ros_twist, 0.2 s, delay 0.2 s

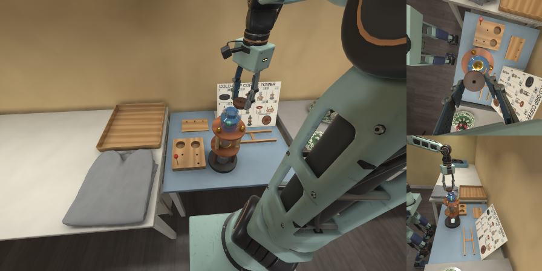R 426 -43 446, 0 -1 -100, 89 46 0, 57. Base. Camera -3 129 764, 64 -5 -76, -8 -100 0

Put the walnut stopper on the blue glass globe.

twist: {linear: {x: 0.003, y: 0.013, z: -0.069}, angular: {x: 0.00, y: 0.00, z: 0.00}}
gripper: {position: 0.052}
cmd_vel: {linear: {x: 0.000, y: 0.000}, angular: {z: 0.00}}
